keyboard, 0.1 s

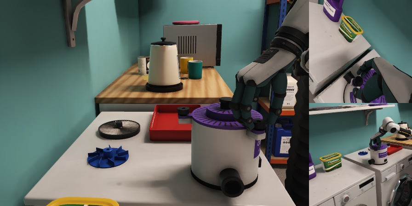R 199 185 494, 1 100 -1, -97 0 -24, 35, tips 15 21 124, 23 72 125, 7 72 125, -10 40 65, -21 39 59. Base. Camera 354, -1 28 96, 100 3 0

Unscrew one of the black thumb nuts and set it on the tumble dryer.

> f1 e11 x8 index 0 -1 0
